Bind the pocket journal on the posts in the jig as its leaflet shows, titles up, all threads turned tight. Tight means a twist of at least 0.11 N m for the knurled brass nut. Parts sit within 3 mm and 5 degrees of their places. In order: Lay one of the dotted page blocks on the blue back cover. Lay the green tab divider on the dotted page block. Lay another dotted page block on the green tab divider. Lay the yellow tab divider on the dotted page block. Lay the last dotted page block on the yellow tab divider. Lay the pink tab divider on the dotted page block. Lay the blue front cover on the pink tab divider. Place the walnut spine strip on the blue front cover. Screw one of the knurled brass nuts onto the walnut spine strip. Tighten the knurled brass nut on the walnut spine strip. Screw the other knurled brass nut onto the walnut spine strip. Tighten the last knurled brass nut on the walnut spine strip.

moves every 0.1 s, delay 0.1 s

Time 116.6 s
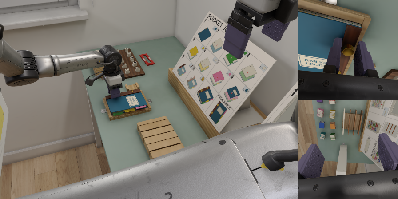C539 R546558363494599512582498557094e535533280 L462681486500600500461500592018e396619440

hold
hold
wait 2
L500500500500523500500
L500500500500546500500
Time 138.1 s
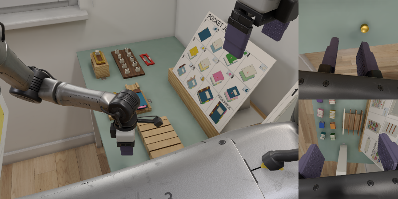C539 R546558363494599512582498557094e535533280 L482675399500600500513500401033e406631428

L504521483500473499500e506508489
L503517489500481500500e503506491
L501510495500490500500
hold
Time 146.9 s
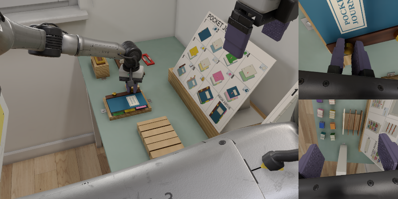C539 R546558363494599512582498557094e535533280 L481680493500600500406500535016e416601455

L500501499500534500508
L499501499500514500500
hold
hold
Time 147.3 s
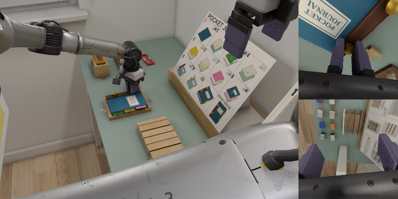C539 R546558363494599512582498557094e535533280 L481680492500600500428500570024e416601455

hold
L501500501500496500500
L500500500500478500500
L500500500500458500500
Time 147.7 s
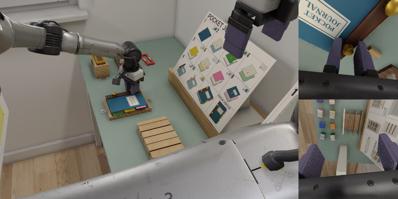C539 R546558363494599512582498557094e535533280 L481681492500600500425500566024e416601455

L499500500500447500500e499507496
L500500500500444500500
L500500499500444500500
L500500500500444500500
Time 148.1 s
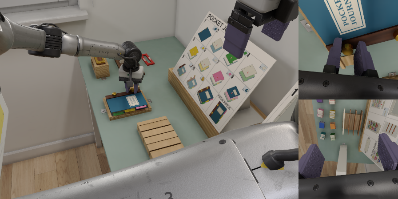C539 R546558363494599512582498557094e535533280 L481680492500600500400500499024e416603454

L500500500500444500500
L500500500500444500500
L500500500500445500500
L500500500500445500500e500509495
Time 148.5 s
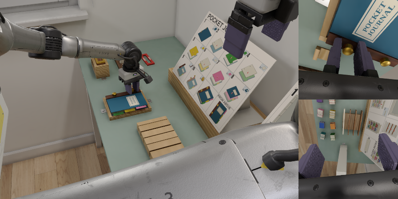C539 R546558363494599512582498557094e535533280 L481680492500600500430500428024e416605453

L500501500500444500500
L500501499500444500500
L500500500500444500500
L500500500500444500500
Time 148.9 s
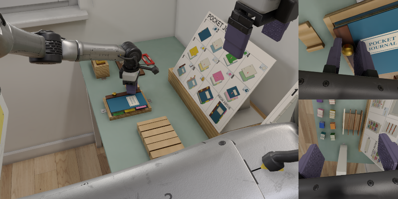C539 R546558363494599512582498557094e535533280 L481680492500600500501500400024e416608451

L500500500500444500500e501509493
L500500500500445500500
L500500500500445500500
L500500500500444500500
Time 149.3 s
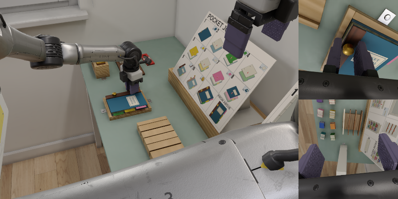C539 R546558363494599512582498557094e535533280 L481681492500600500572500430024e416611448

L500500500500444500500
L500500500500444500500e503511492
L500500500500445501500
L500500500500445501500
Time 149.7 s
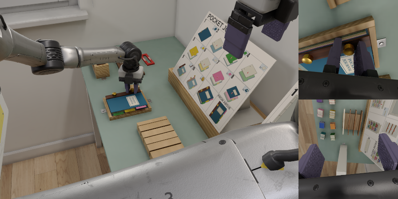C539 R546558363494599512582498557094e535533280 L481680492501600500600499502024e417615445

L500500500500444500500
L500500500500444500500
L500501500500444500500e506511489
L501501500500445500500
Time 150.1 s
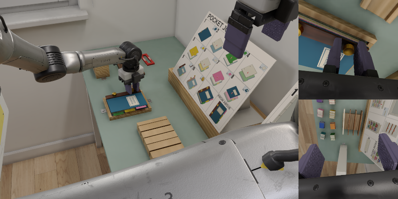C539 R546558363494599512582498557094e535533280 L481680492500600500569500572024e419619442

L500500499500445500500
L500500500500444501500e504503496
L500500500500444501500
L500500501500448500500
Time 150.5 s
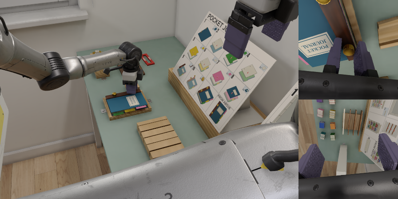C539 R546558363494599512582498557094e535533280 L481681492500600500498500600024e421621439

L500500500500466500500
hold
L500499500500498500500
L500499500500500500476
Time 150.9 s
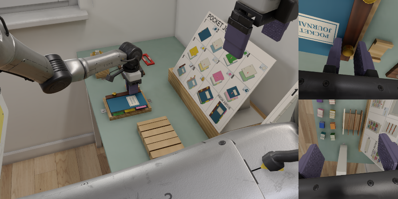C539 R546558363494599512582498557094e535533280 L481681492500600500459500591024e422622437

hold
hold
hold
hold
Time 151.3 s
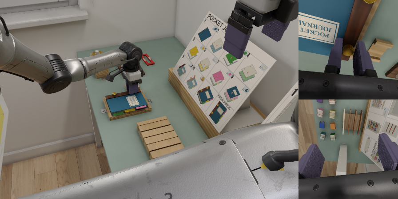C539 R546558363494599512582498557094e535533280 L481680492500600500459500591018e422622437

hold
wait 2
L500500500500522500500
L500500500500544500500
L500500500500555500500
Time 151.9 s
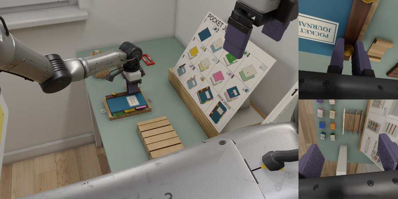C539 R546558363494599512582498557094e535533280 L481680492500600500477500597017e420621439

L500500500500556499500e494492509
L500500500500556500500
L500500500500556500500
L500500500500555500500
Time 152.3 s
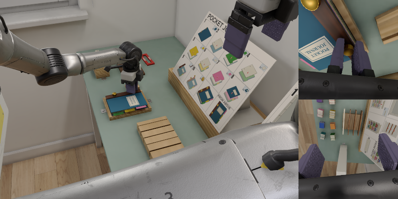C539 R546558363494599512582498557094e535533280 L481680492500600500553500585017e418617443

L500500499500555500500
L500500499500556500500
L500500499500556500500e497493506
L500500499500556500500
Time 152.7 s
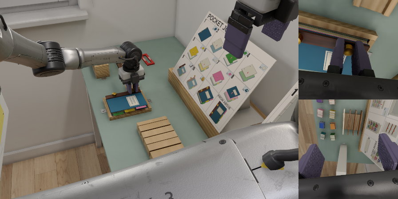C539 R546558363494599512582498557094e535533280 L481680492500600500597500522017e417613447

L500500499500556500500
L500500499500556500500
L500500499500555500500
L499500499499555500500
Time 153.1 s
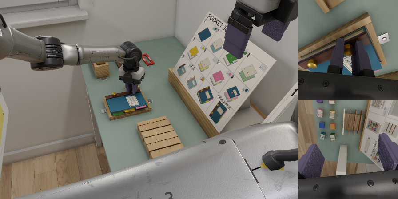C539 R546558363494599512582498557094e535533280 L481680492500600500590500455017e416610449

L499500500499556500500e500495504
L499500500500556500500
L499500500500556500500
L499500500500556500500
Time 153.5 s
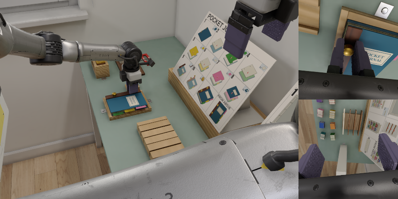C539 R546558363494599512582498557094e535533280 L481681492500600500523500403017e416607451

L499500500500556500500
L499500500500556500500
L499500500500555500500
L499500500500555500500
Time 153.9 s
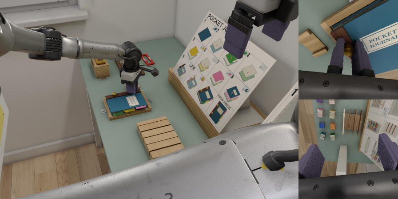C539 R546558363494599512582498557094e535533280 L481681492500600500447500415017e416604453

L499500501501556500500e501497502
L499500501501556500500
L500500500500556500500
L500500500500556500500
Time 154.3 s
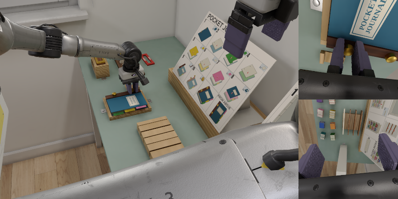C539 R546558363494599512582498557094e535533280 L481681492500600500402500478017e416602454

L500500500500556500500
L500500500500556500500
L500500500500552500510
L500500500500533500507
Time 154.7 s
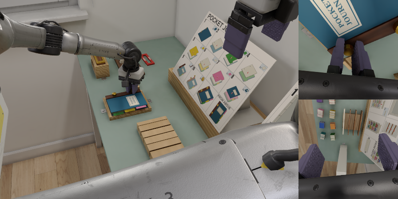C539 R546558363494599512582498557094e535533280 L481681492500600500415500553017e417600456

L501500500500514500500
hold
L500500500500496500500
L500500500500478500500
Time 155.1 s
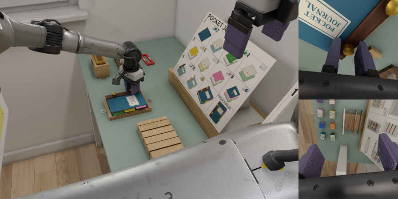C539 R546558363494599512582498557094e535533280 L481681492500600500428500570024e417600456

L500500500500458500500e498506497
L500500500500446500500
L500501499500444500500
L499500500500444500500
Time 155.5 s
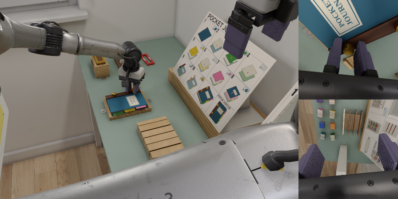C539 R546558363494599512582498557094e535533280 L481681492500600500402500518024e416602455

L500500500500444500500
L500500500500444500500
L500500500500444500500e500507496
L500500500500445500500
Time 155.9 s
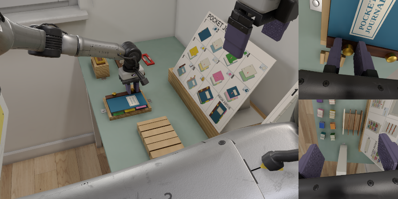C539 R546558363494599512582498557094e535533280 L481681492500600500418500443024e416603454

L500501500500445500500
L500500500500444500500
L500500500500444500500
L500500500500444500500e500508495
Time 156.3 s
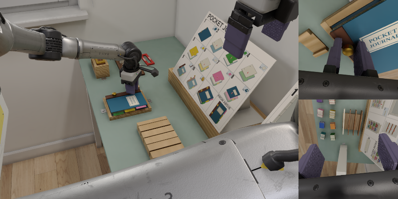C539 R546558363494599512582498557094e535533280 L481681492500600500482500402024e416606452

L500500500500445500500
L500500500500444500500
L500500500500444500500
L500500500500444500500
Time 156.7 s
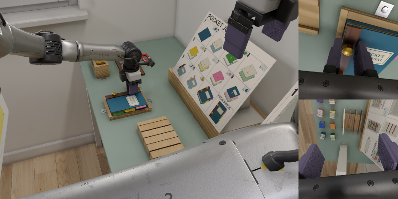C539 R546558363494599512582498557094e535533280 L481681492500600500557500418024e416609450

L500500500500445500500e501510493
L500500500500445500500
L500501499500444500500
L500500500500444500500
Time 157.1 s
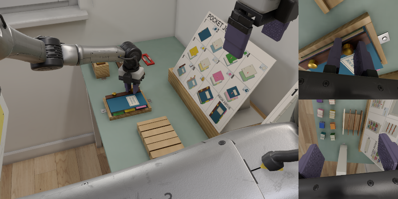C539 R546558363494599512582498557094e535533280 L481681492500600500598500482024e416612448

L500500500500445500500
L500500500500445500500e504510491
L500500500500444500500
L500501500499444500500
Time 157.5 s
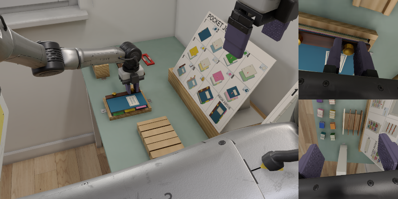C539 R546558363494599512582498557094e535533280 L481681492501600500582499557024e417616444

L500500500500444501500
L500500500500444501500
L501500500500444500500e507511489
L500500500500445500500
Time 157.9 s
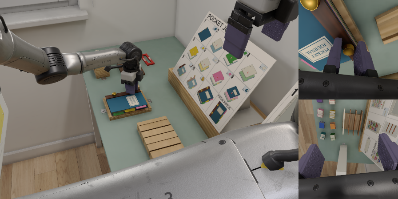C539 R546558363494599512582498557094e535533280 L481681492500600500517500599024e420619441

L500500500500449500500
L500500500500466500500
hold
hold
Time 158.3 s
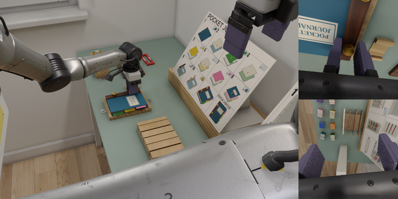C539 R546558363494599512582498557094e535533280 L481681492500600500459500591024e421622438

L500500500500500500476
hold
hold
hold
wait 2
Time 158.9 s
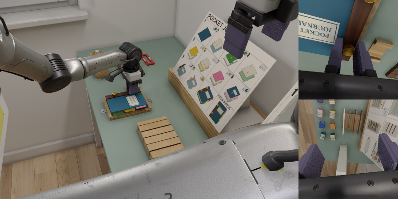C539 R546558363494599512582498557094e535533280 L481681492500600500459500591017e421622438

hold
hold
L500500500500522500500
L500500500500544500500
L500500500500555500500e493492509
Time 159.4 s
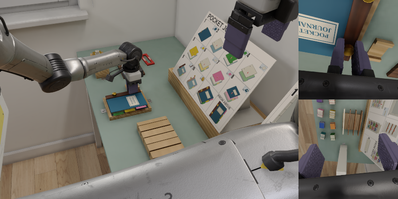C539 R546558363494599512582498557094e535533280 L481681492500600500477500597017e420620440

L500500500500555500500
L500500500500556500500
L500500500500556500500
L500500500500556500500
